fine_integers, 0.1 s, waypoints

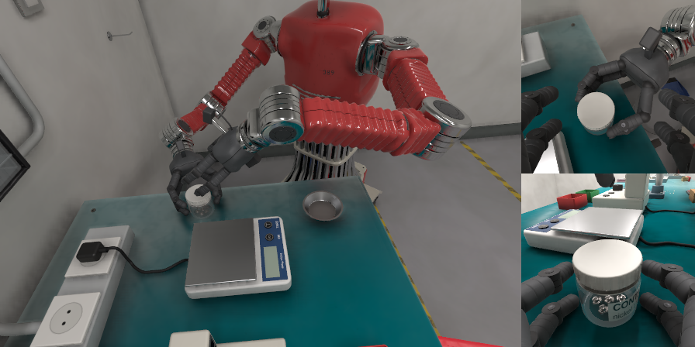R 736 67 28, 41 87 -26, 90 -43 0, 62, tips 19 -39 146, 18 39 146, -18 40 146, -18 -38 146. L 712 94 133, 26 -70 -67, -94 -35 0, 96, tips 18 56 147, 18 -56 147, -18 -56 147, -18 57 146. Camera 959 507 525, -53 -52 -67, -66 75 -7
73625,6739,2771,-17605,-11134,-13388,6235,1878,-3932,14609,1842,3903,14629,-1842,4029,14629,-1842,-3844,14620,71202,9361,13255,20655,-14290,9206,9558,1842,5589,14656,1842,-5569,14667,-1842,-5571,14683,-1842,5658,14644

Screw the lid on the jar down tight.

72038,4013,3771,-17601,-11128,-13396,9385,1880,-5582,14612,1842,5574,14631,-1842,5635,14640,-1842,-5626,14631,67848,12412,16255,20709,-14303,9137,9501,1842,5607,14653,1842,-5546,14657,-1842,-5601,14682,-1842,5646,14657
